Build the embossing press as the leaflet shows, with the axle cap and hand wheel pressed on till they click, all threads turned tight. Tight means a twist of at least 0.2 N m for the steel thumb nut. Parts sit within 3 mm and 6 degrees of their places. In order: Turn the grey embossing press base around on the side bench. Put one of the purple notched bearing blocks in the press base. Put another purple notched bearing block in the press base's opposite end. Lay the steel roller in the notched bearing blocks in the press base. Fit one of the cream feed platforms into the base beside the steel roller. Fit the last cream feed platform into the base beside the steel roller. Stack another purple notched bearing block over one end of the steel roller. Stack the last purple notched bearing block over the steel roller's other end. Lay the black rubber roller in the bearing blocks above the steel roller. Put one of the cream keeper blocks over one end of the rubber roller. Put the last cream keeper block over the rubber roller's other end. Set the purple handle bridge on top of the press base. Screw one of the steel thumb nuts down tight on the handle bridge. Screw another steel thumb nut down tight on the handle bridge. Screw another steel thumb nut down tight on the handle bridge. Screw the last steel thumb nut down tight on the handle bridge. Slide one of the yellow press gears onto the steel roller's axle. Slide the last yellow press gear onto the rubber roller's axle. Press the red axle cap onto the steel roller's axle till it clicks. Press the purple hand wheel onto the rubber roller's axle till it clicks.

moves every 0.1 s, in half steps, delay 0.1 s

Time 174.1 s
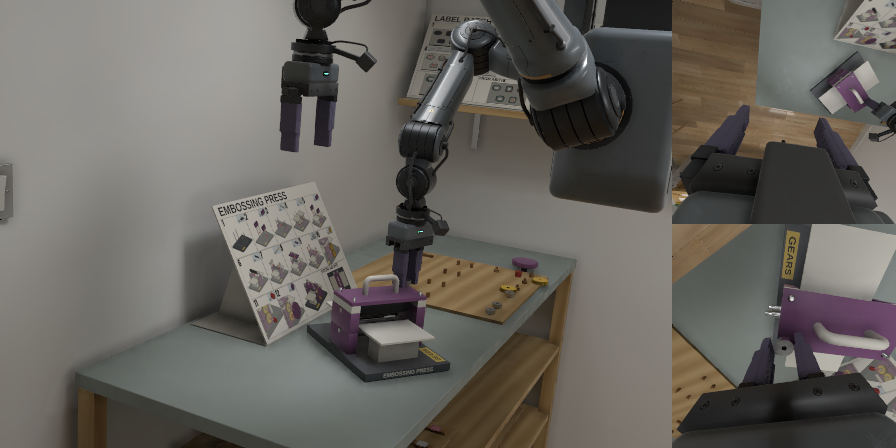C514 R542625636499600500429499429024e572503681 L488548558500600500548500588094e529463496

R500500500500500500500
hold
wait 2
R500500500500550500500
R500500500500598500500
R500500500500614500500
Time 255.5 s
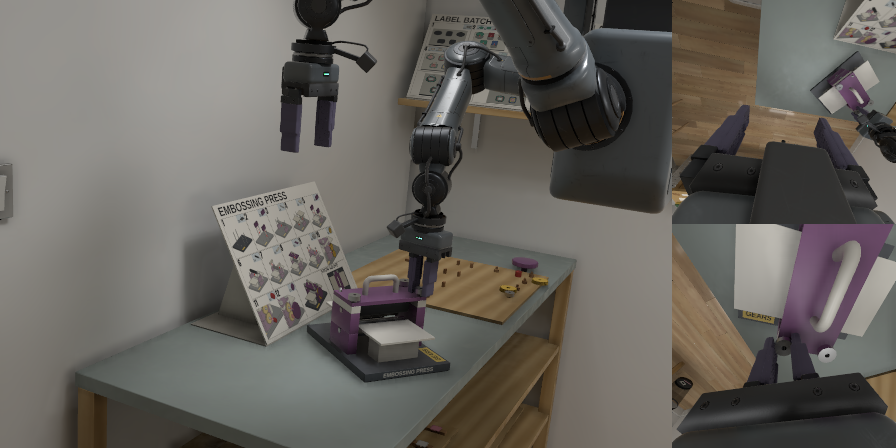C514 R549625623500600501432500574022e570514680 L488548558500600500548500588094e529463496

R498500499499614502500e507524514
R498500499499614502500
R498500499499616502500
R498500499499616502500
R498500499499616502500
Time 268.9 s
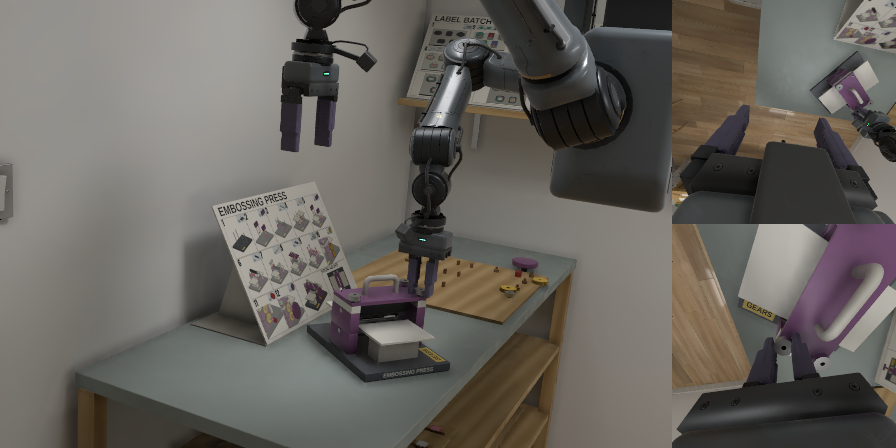C514 R549626623500600501416500555023e569513679 L488548558500600500548500588094e529463496

R498500499499606502500e507522514
R498500499499606502500
R498500499499606502500
R499500497499602502500
R499498497499578502500
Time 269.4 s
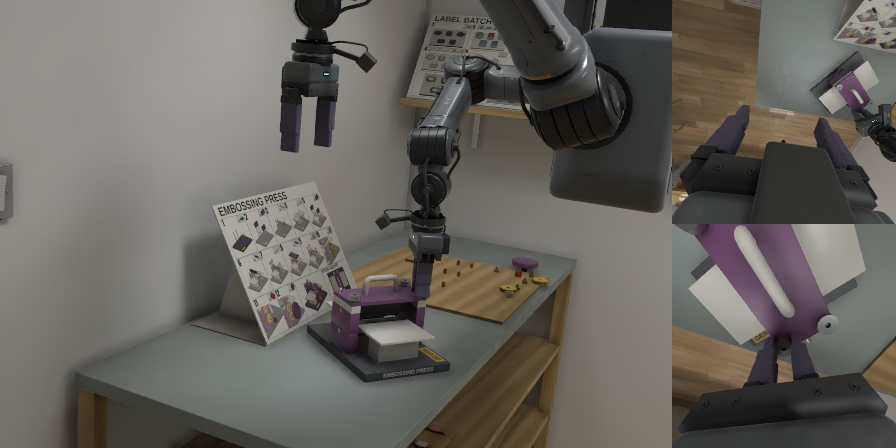C514 R549626623500600500493500600022e571521683 L488548558500600500548500588094e529463496

R499498497500552500500
R499498497500540500500
R499498497500538500500
R499498497500536500500
R499498497500536500500e500504500
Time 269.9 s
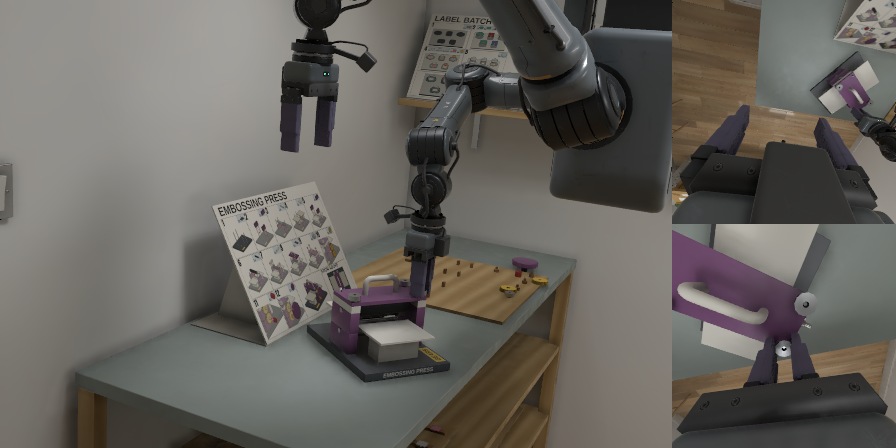C514 R549626623500600500554500584022e572525684 L488548558500600500548500588094e529463496

R499498497499538502500
R499498497499538502500
R497498497500538500500
R497498497500538500500
R497498497499538502500
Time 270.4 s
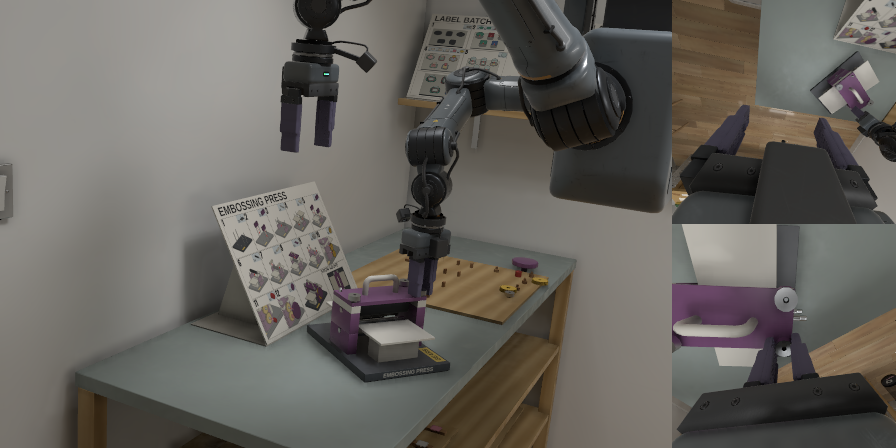C514 R549626623500600501581500559022e573528685 L488548558500600500548500588094e529463496

R497498497499538502500e498488499
R497498497497538501500e493472492
R497498497498536499500
R497498497500526500500
R497498497499518502500
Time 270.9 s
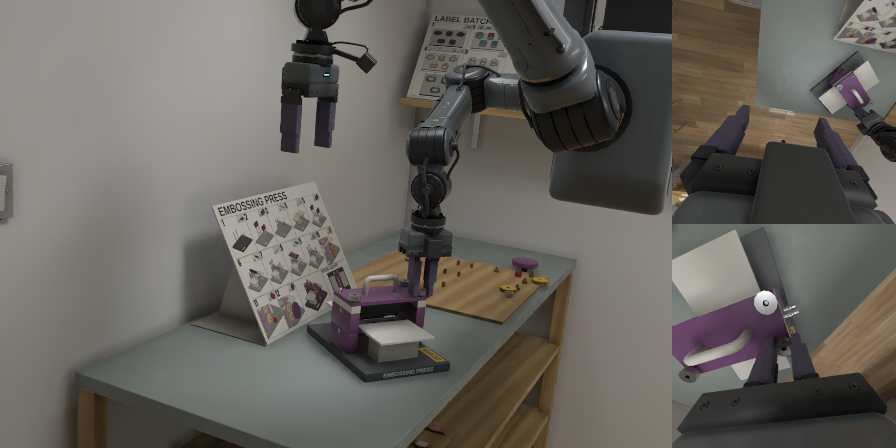C514 R549626623500600500596500527022e572526684 L488548558500600500548500588094e529464496

R497498497499514502500
R497498497499514502500
R497498497499514502500
R497498497499514502500
R498500499500498500500
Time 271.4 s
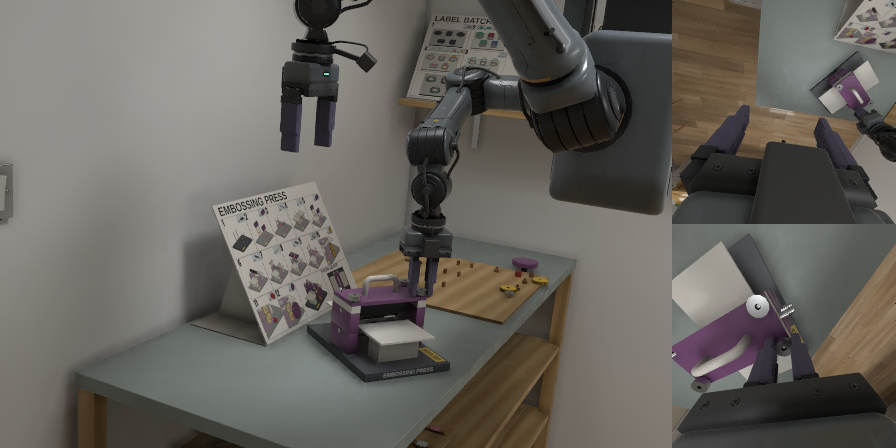C514 R549626623500600501599500513022e573527685 L488548558500600500548500588094e529464496

hold
hold
hold
hold
R498500499499530502500
R497498497499562502500e500500500
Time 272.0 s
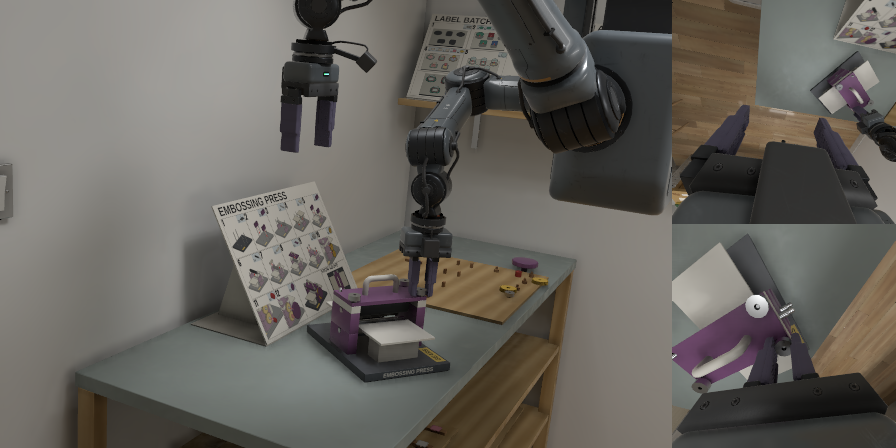C514 R549626623500600501599500513022e573527685 L488548558500600500548500588094e529464496

R497498497499574502500e498488499
R497498497499572502500
R496498498499548502500
hold
R499498502500504500500
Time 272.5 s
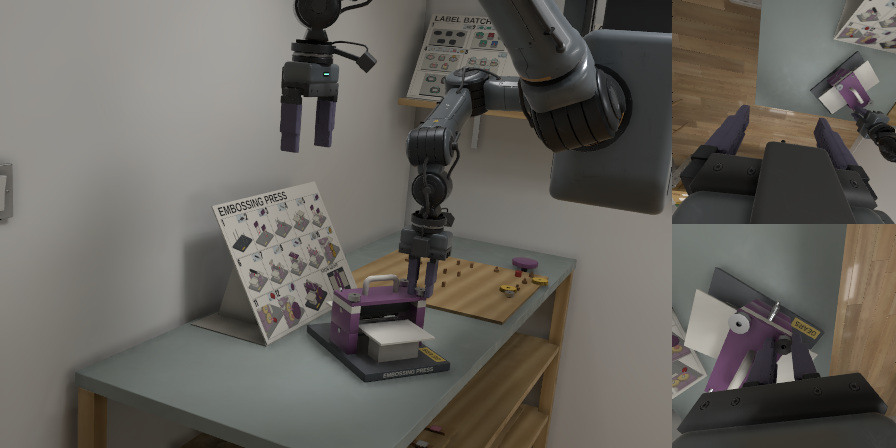C514 R549626622499600500591501459024e573527685 L488548558500600500548500588094e529464496

hold
R499498502500502500510
hold
hold
hold
R500500500
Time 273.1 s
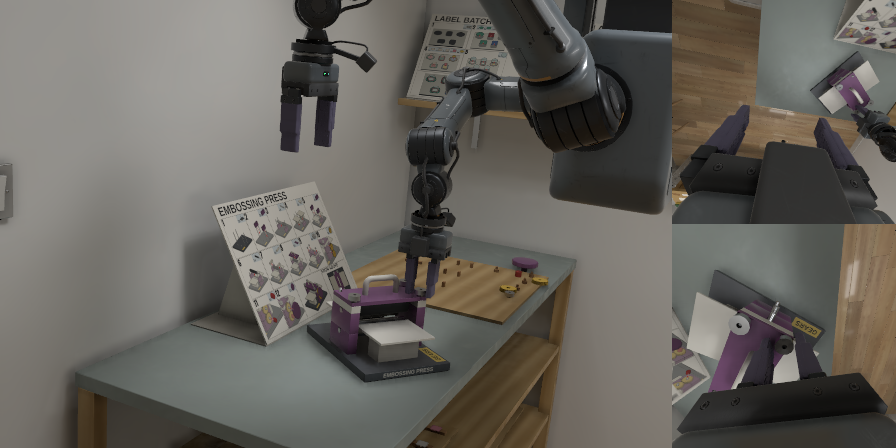C514 R548626623499600500591501458034e573527685 L488548558500600500548500588094e529464496

hold
R500496500
R501474503e499466502
R509454510500498500500e504438506
R528464541500494500500e527446534
R551490573500490500500
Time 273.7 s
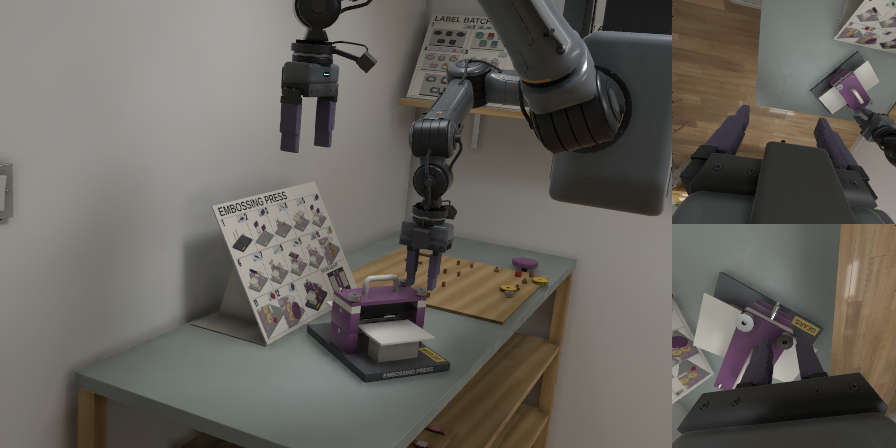C514 R549620623499600500591501458034e573521685 L488548558500600500548500588094e529464496

R566510593501488498500
R570520599501486498506
R569522601500486500500
R571522602500486500500e613500575
R571522602500486500500e619500562
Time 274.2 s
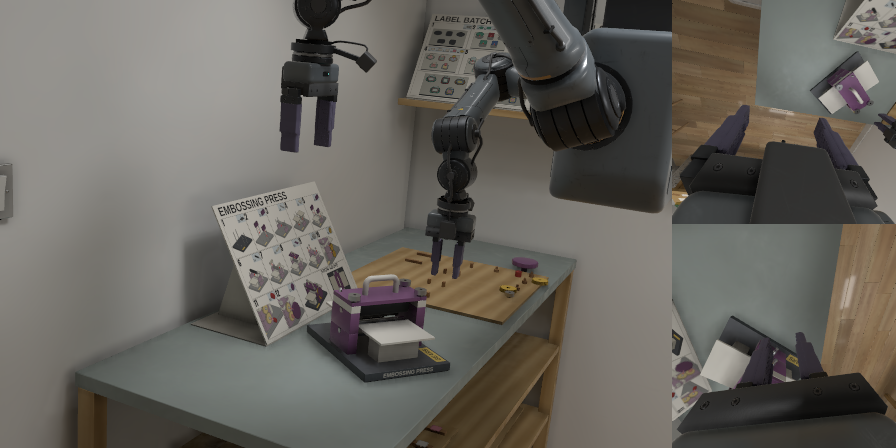C514 R566622648499600500595501469034e595519706 L488548558500600500548500588094e529463496

R571520600500486500500e639518558
R571520600500486500500e652528548
R571522602501486498500e653530531
R571524602501486498500e649526514
R571522602500486500500e642512500
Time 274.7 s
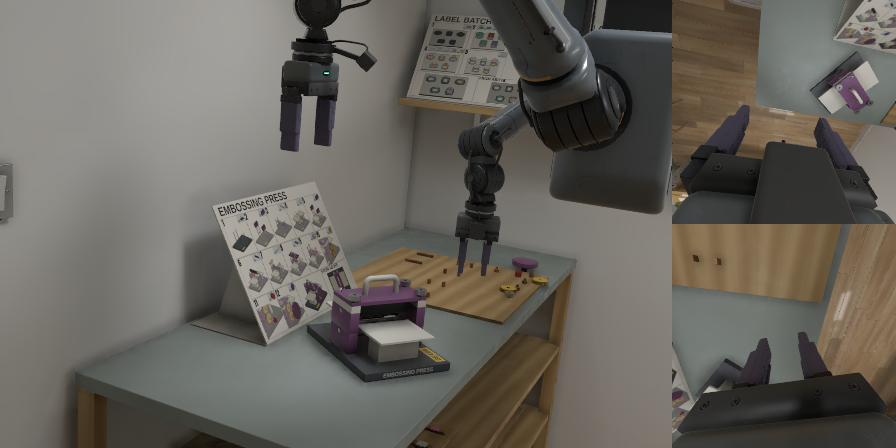C514 R586628676499600500598501482040e634523719 L488548558500600500548500588094e529464496

R569520601500486500500e633512487
R569522601500486500500
R571524600501486498500
R569522601502486501500
R564520597502486501500
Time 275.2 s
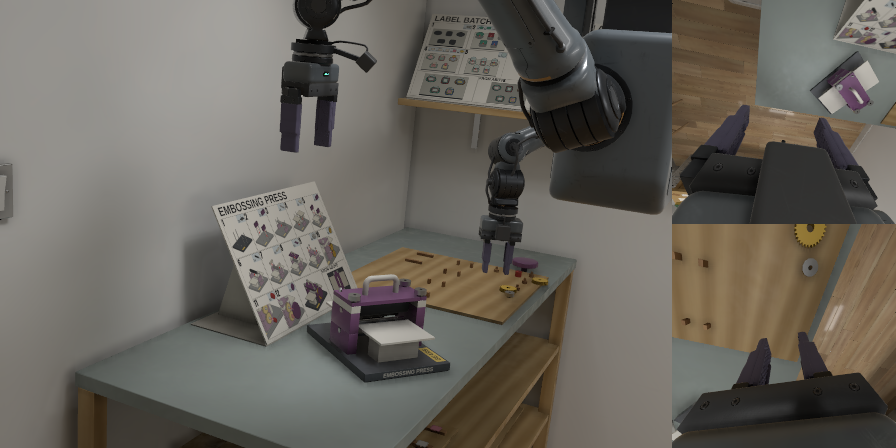C514 R606634703500600499600500495040e668527715 L488548558500600500548500588094e529464496

R559524583500488500500
R537534554
R515538524502498501500
R502526505502498501500
hold
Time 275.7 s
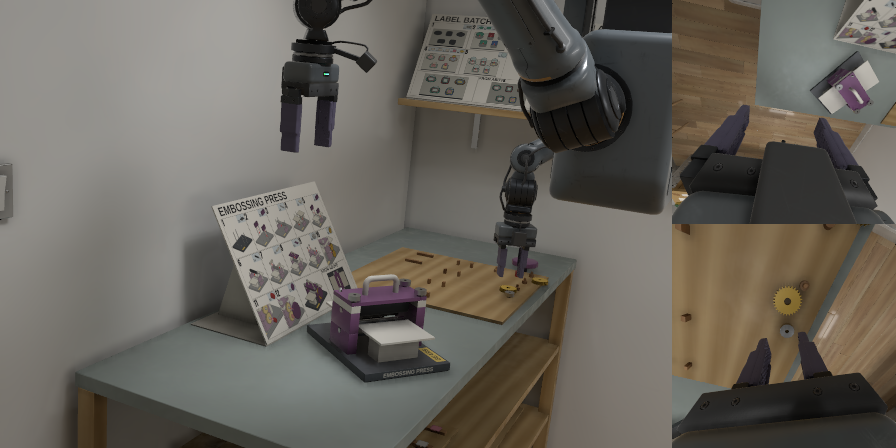C514 R619642722500600500600500503040e677527712 L488548558500600500548500588094e529464496

R500500500
hold
R500504500
R503518497
R506534496
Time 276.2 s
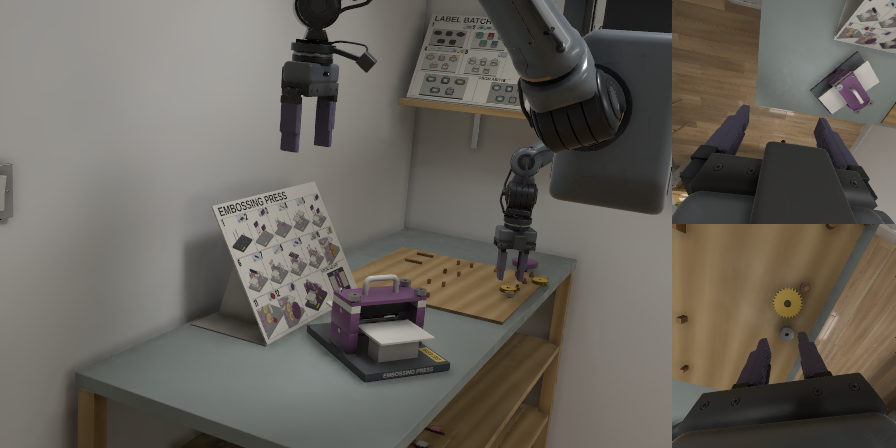C514 R619644722500600500600500503040e676527712 L488548558500600500548500588094e529464496

R506540496
R503538497
R500528500500502500500
R500520500500502500460
hold
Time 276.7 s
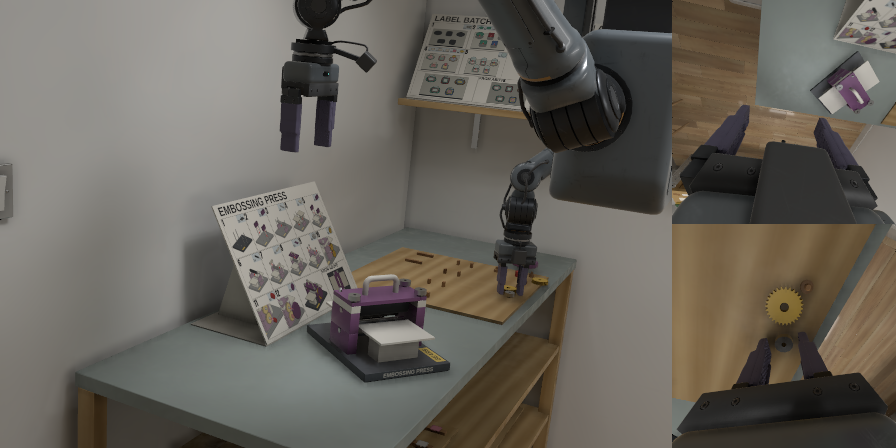C514 R620653721500600500600500503040e671529714 L488548558500600500548500588094e529464496

hold
R499500502
hold
hold
hold
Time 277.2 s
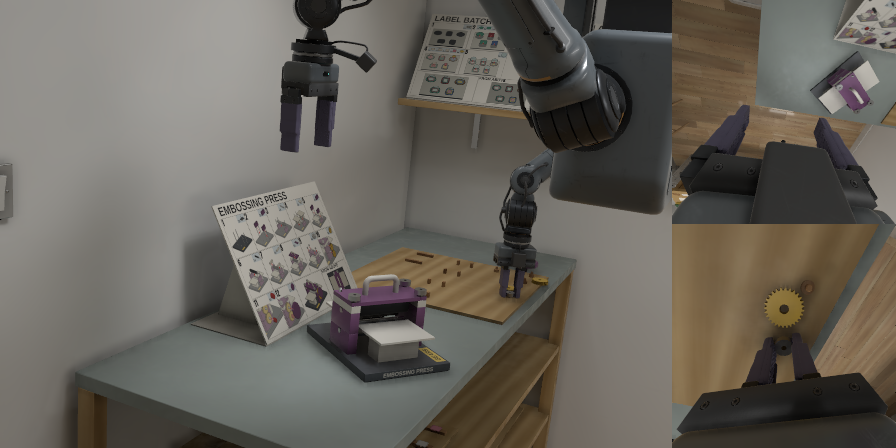C514 R620655721500600500600500502024e670530714 L488548558500600500548500588094e529464496

hold
R500496500
R497480497500496500500
R491462491500490500500
R470462474500474500500
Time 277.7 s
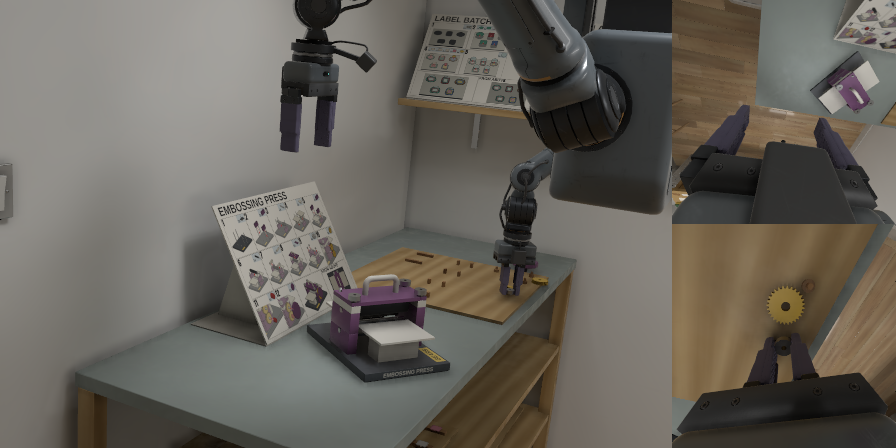C514 R620651720500600500600500505022e671529714 L488548558500600500548500588094e529464496

R447470452500454500500
R428476435501436498500
R420476425499424497500
R415476420498420499500
R413476420500420500500
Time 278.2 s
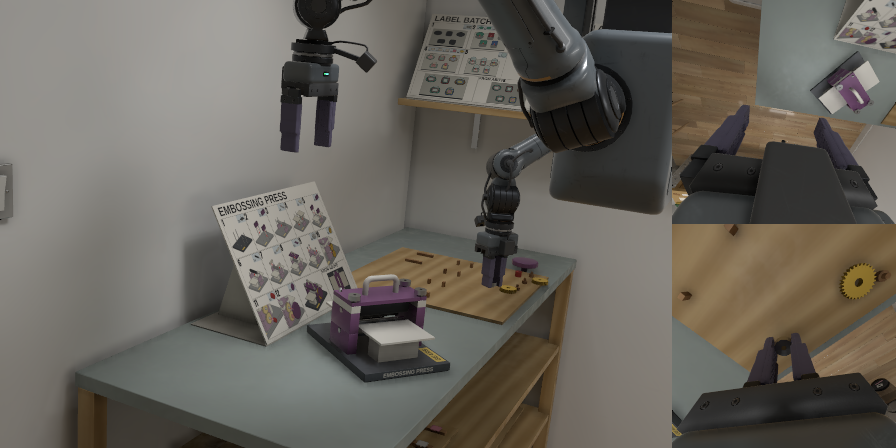C514 R602643705500600500583500556022e662529717 L488548558500600500548500588094e529464496

R415474420500422500500
R414470422500422500500e395498505
R416466423498422499500e387490498
R416466423498422499500e386484491
R416466423500420500500
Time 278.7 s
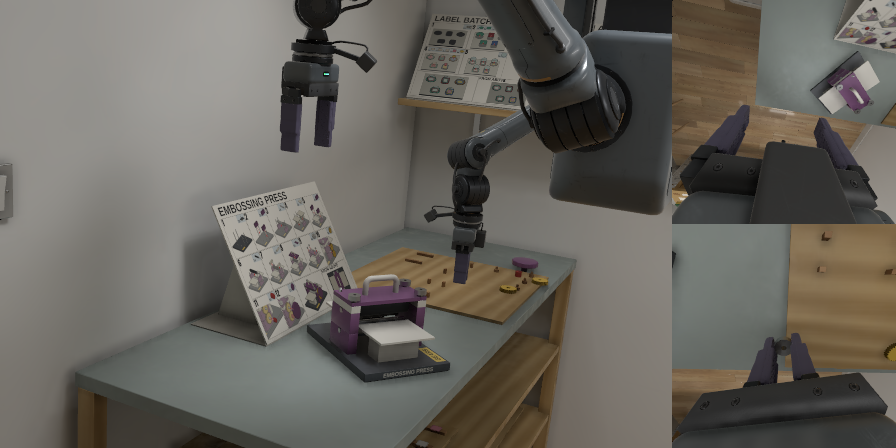C514 R578635683500600500521500598022e634530719 L488548558500600500548500588094e529464496

R417464421500420500500
R416464423498422499500
R416464423498422499500
R416464423499422502500
R416466423499422502500
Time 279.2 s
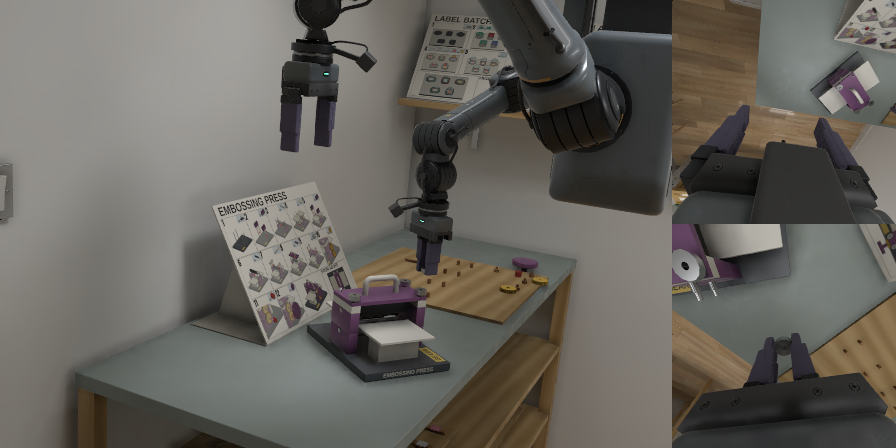C514 R555625662501600500447500585022e603525711 L488548558500600500548500588094e529464496

R414470422500420500500e406468432
R413476420500420500500
R413482420500420500500
R413488420499420502500
R411492419499420502500
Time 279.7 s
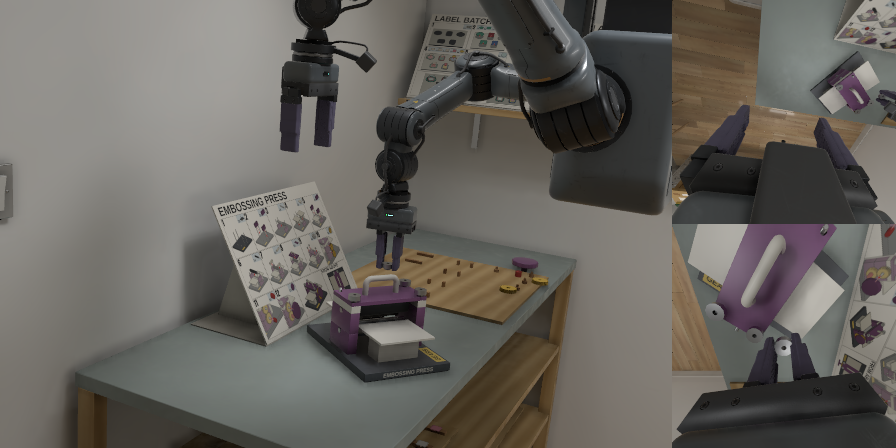C514 R531619640501600500403501524022e578518691 L488548558500600500548500588094e529464496

R413496420500422500500
R421498427500430500500
R435502440499440502500
R458514462499460502500
R480524482499480502500
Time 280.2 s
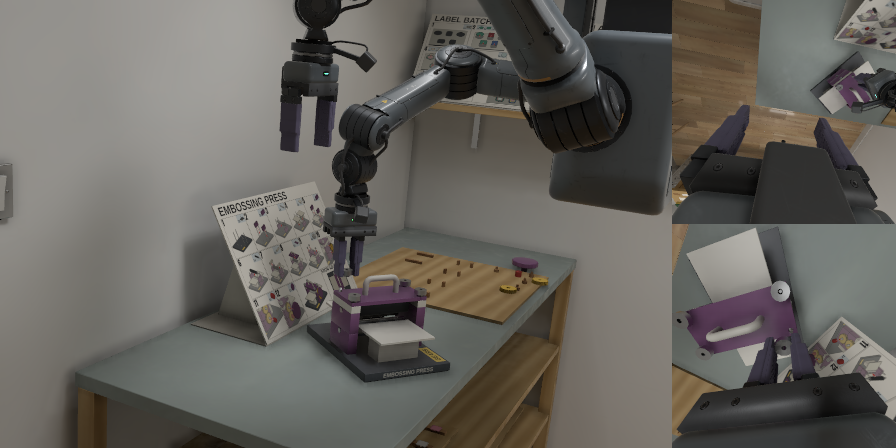C514 R511618622501600500407500464022e562516665 L488548558500600500548500588094e529464496

R494518495
hold
hold
R500500500
hold
R501500498503500499500
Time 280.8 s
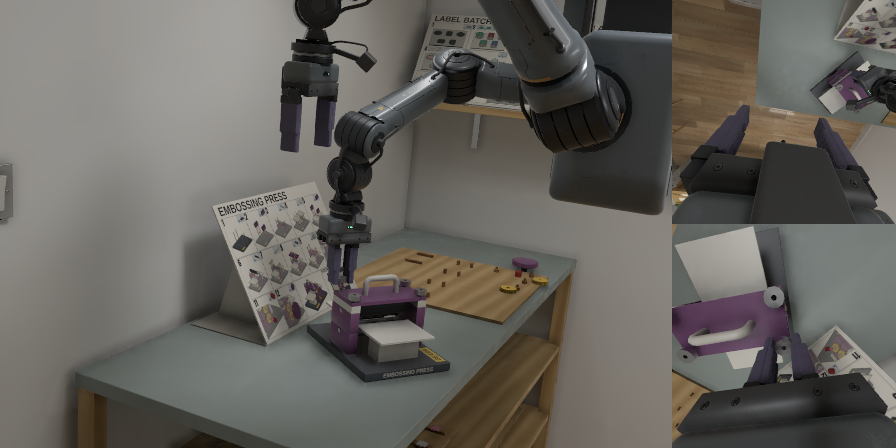C514 R508622620500600500410500456022e561518661 L488548558500600500548500588094e529464496

R503502499
R502504501
R501508503
R500508500
R501508498
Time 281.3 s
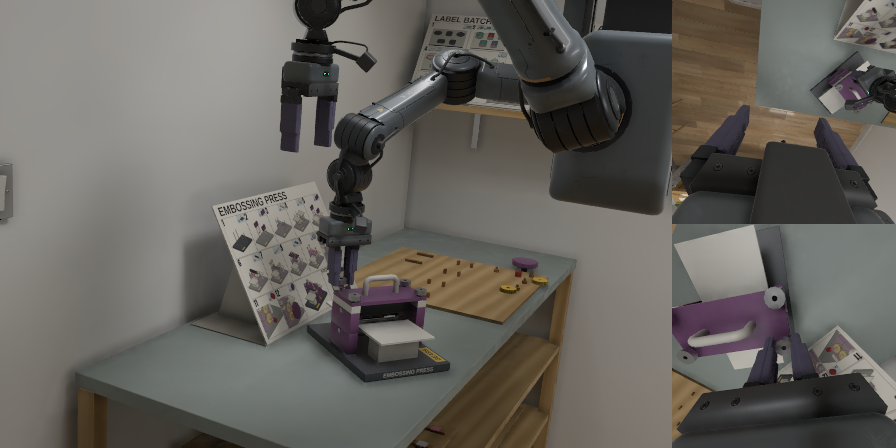C514 R509623620500600501410500456022e560519660 L488548558500600500548500588094e529464496

R500508500
R500508500
hold
hold
hold
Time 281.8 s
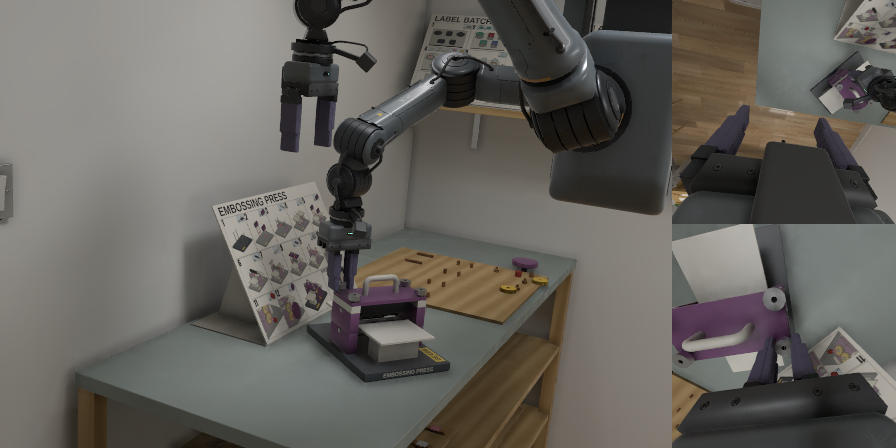C514 R509625620500600501410500456022e560520659 L488548558500600500548500588094e529464496

R499500497499546502500
R499500497499594502500
R499500497499610502500
R499500497499612502500
R499500497499612502500e504516506
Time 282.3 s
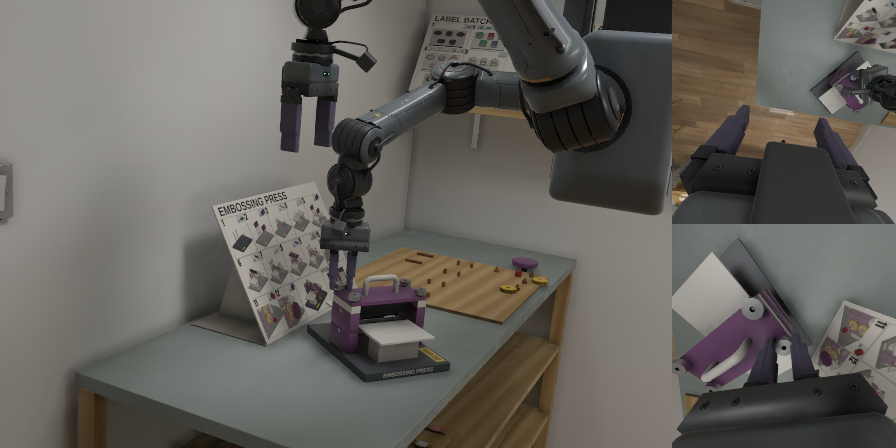C514 R509625620500600501400500510022e561525661 L488548558500600500548500588094e529464496

R499500497499612502500e501506503
R498498499499612502500e501500503
R498498499499612502500e499498502
R498498499501610503500e503502503
R498498499501610503500e503502503
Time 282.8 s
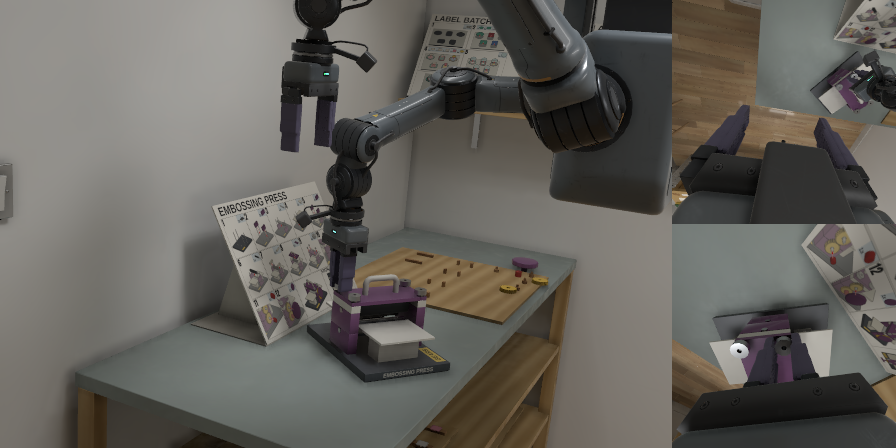C514 R509625620501600501461500592022e561527662 L488548558500600500548500588094e529464496

R498498499501612503500e502496501
R498498499501612503500e497492497
R498498499501610503500e502498501
R498498499499610502500e499500502
R498498499499612502500e499504502
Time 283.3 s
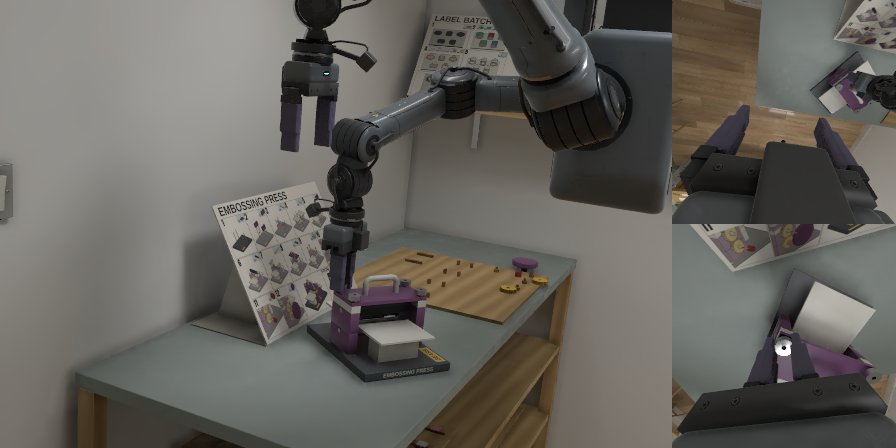C514 R509625620500600501561500580022e561527662 L488548558500600500548500588094e529464496

R498500499500612500500e499500497
R498498499499610502500e498492499
R498498499501610503500e500500500
R498498499499612502500e499502502
R500500500499612502500e499496502
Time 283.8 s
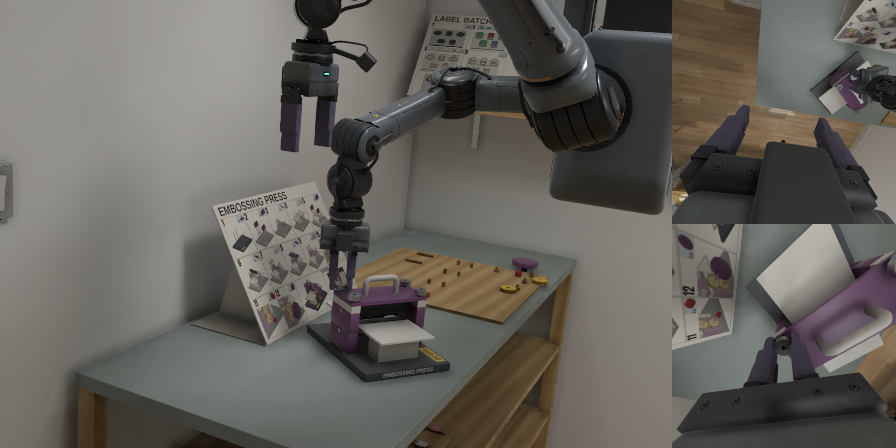C514 R509625620500600501599500486022e561527662 L488548558500600500548500588094e529464496

R500498500499612502500e502500505
R500498500499610502500e500502504
R500498500499610502500e497500501
R500498500501612503500e501502503
R498500499501612503500
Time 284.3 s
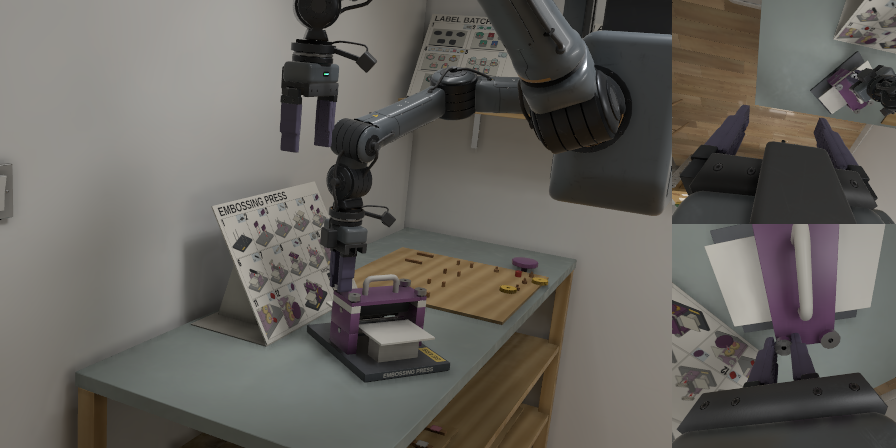C514 R509625620500600500536500407022e561527662 L488548558500600500548500588094e529464496

R501500498500604500512
R501500498500564500500e502512501
R501500498500522500500
hold
hold
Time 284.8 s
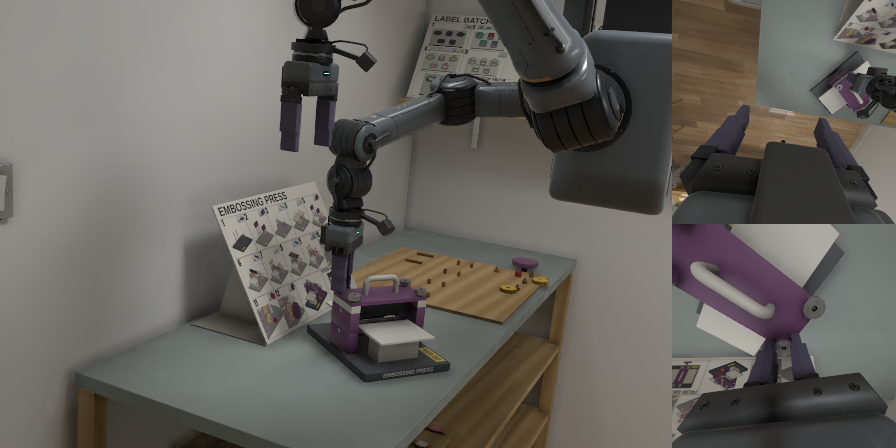C514 R509625620500600501466501406026e562531663 L488548558500600500548500588094e529464496

hold
R499498502500490500500
R499500502500450500500
R500500500500408500500
R500500500500390500500e494466493
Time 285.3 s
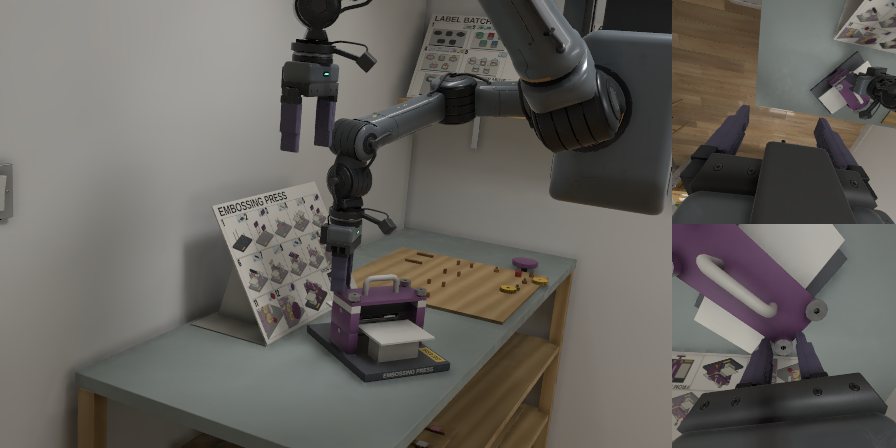C514 R509625620500600501474501403034e561530663 L488548558500600500548500588094e529464496

R499500502501386498500
R500500500501384498500
R501500498500384500500
R500500500500386500500e497462488
R499500502501386498500
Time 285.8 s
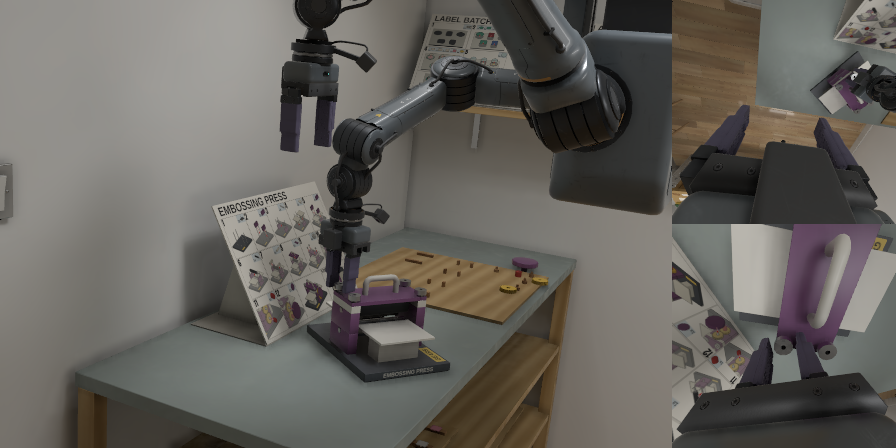C514 R509625620500600501571501430034e560521660 L488548558500600500548500588094e529464496

R500498500501384498500
R500498500501384498500e499480488
R500500500501386498500e500496500
R500500500498386499500e501500503
R500500500498384499500e501500503
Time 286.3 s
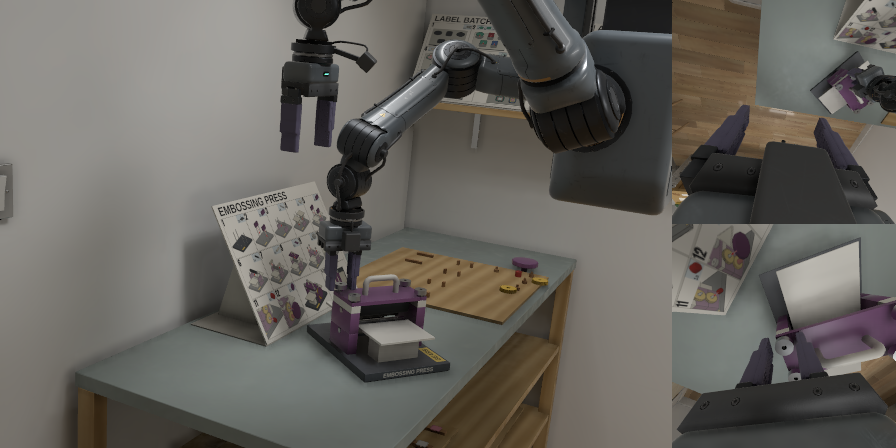C514 R509625620500600501595500532034e560515656 L488548558500600500548500588094e529464496

R500500500500384500500e500500500
R500500500500386500500e500500500
R500500500501386498500e499500497
R500500500501384498500e499502497
R498500499500384500500e500502500
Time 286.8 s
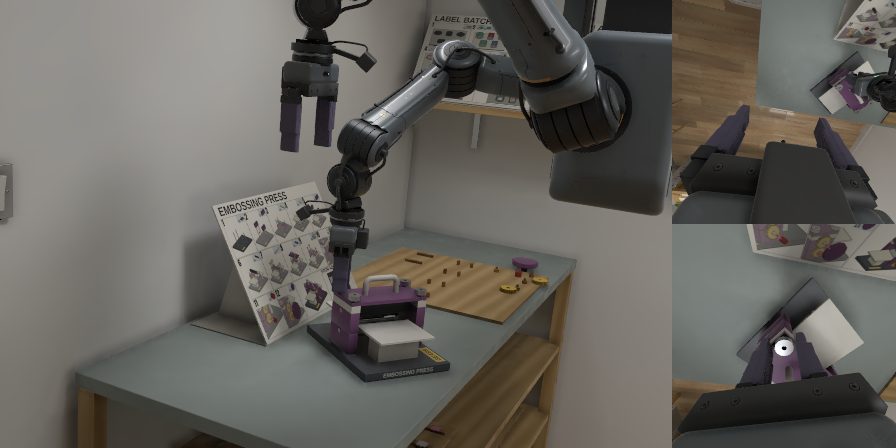C514 R509625620500600500515500599034e560515656 L488548558500600500548500588094e529464496

R500500500500386500500e501498503
R500500500500386500500e500496500
R500500500501384498500e500498500
R500500500501384498500e500500500
R500500500501386498500e500502500
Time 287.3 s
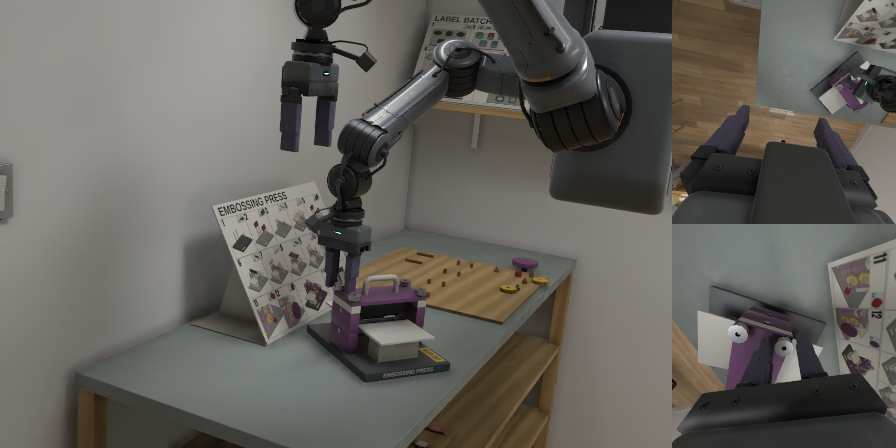C514 R509625620499600501418499558034e560514656 L488548558500600500548500588094e529464496

R500500500501386498500e500506504
R500500500499384497500
R500500500499392497466
R500500500500434500500
R500500500500478500500
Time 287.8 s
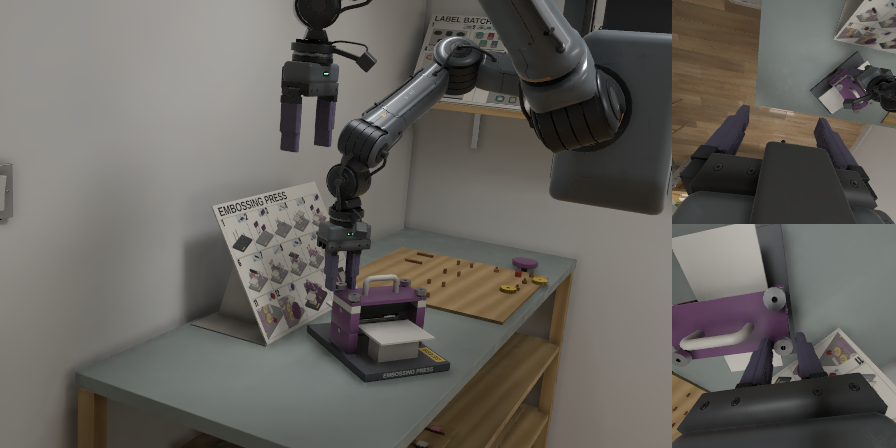C514 R509625620500600501416501446034e559512655 L488548558500600500548500588094e529464496

hold
hold
hold
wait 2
R498500499499548502500
R498500499499598502500
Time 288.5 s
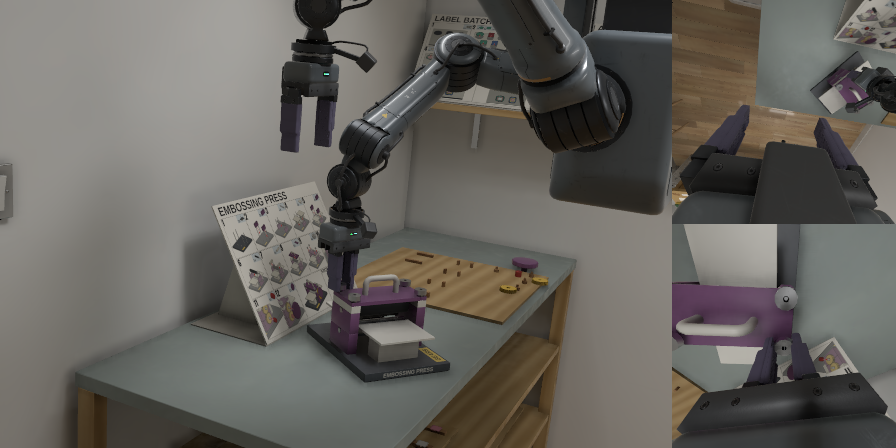C514 R509625620500600501422501438023e559511654 L488548558500600500548500588094e529464496

R498500499499616502500
R498500499499616502500
R498500499499614502500
R498500499499614502500
R498500499499616502500
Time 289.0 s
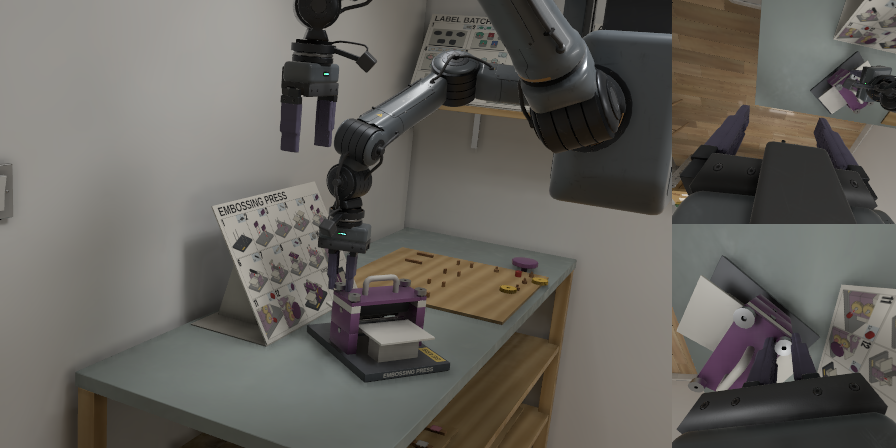C514 R509625620500600501406500535023e560520659 L488548558500600500548500588094e529464496

R498500499499616502500
R498500499499614502500e505518509
R498500499499614502500e499506502
R500500500500616500500e500504500
R500500500500616500500e498504499
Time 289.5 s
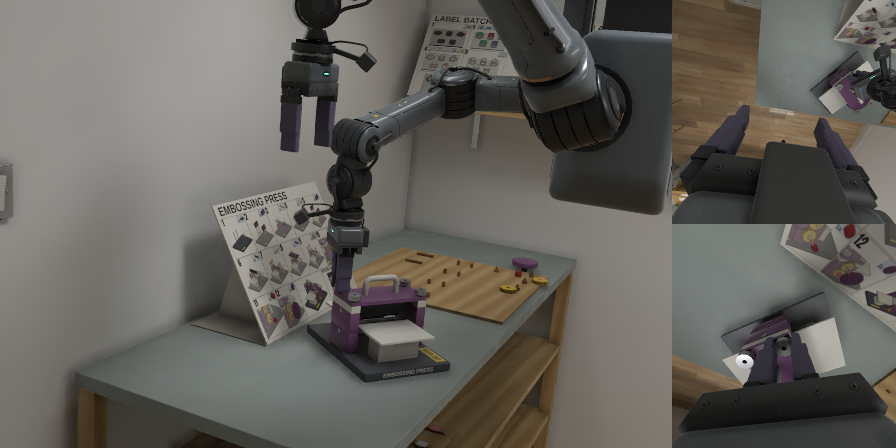C514 R509625620500600500488500599022e561527662 L488548558500600500548500588094e529464496

R501500498501614503500e498500499
R501500498501614503500e498498499
R501500498500616500500e499498497
R501500498500616500500e499502497
R499500497499616502500e498500499
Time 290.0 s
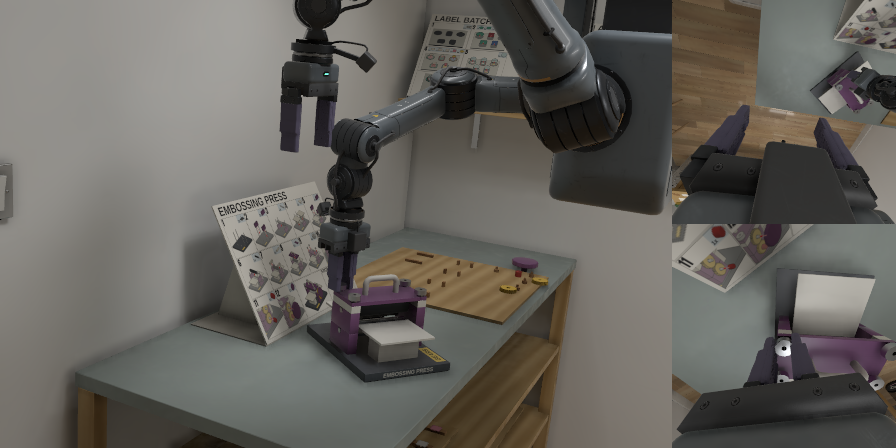C514 R509625620500600501577500564022e561527662 L488548558500600500548500588094e529464496

R499500497499616502500e500498500
R499500497499614502500e498498499
R499500497499614502500e501504503
R499500497499616502500e498498499
R499500497499616502500e498494499
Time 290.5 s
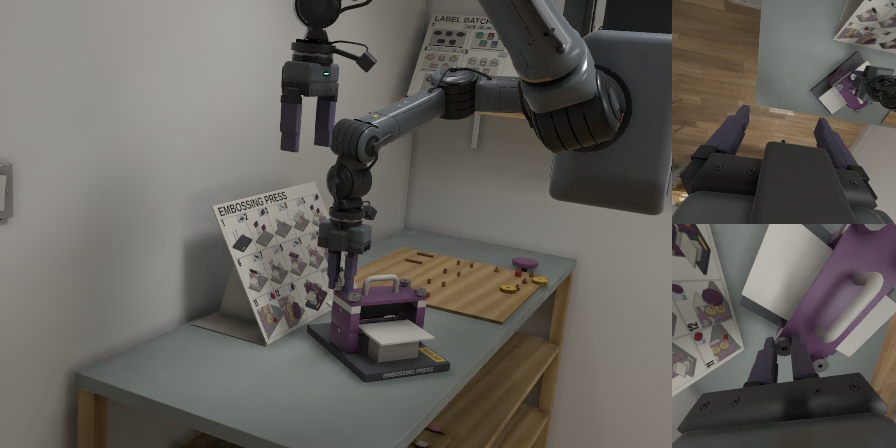C514 R509625620500600501587500451022e561527662 L488548558500600500548500588094e529464496

R497500497501616503500e504504502
R496500498501616503500e500506500
R496500498499614502500
R496500498501606503512e506520507
R498500499501566503500
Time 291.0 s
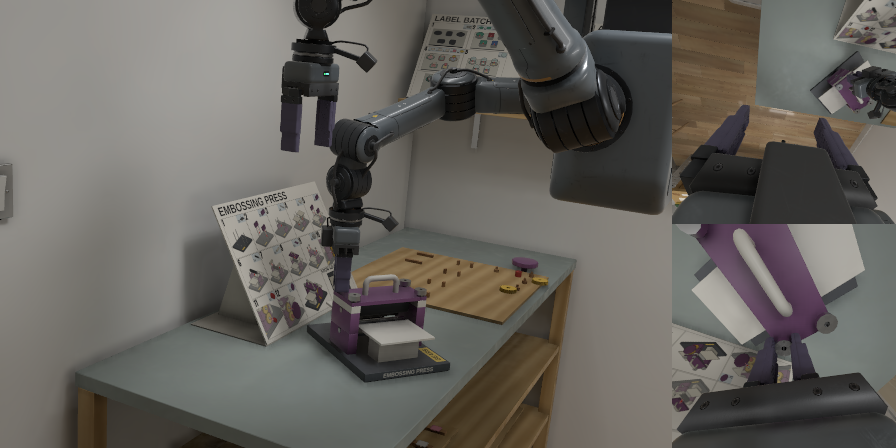C514 R509625620501600501506501400022e561529662 L488548558500600500548500588094e529464496

R498500499499524502500
R498500499
R499500502500492500500
R500500500500450500500
R500500500500406500500e496472494
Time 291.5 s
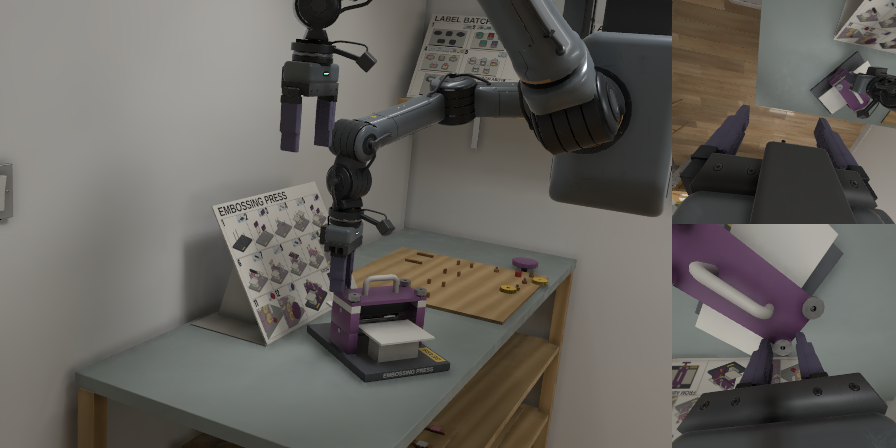C514 R509625620500600500468500405034e561530663 L488548558500600500548500588094e530464496

R500500500500388500500
R499500502500386500500
R502500501501386498500e495466487
R502498501501384498500
R499498502500384500500
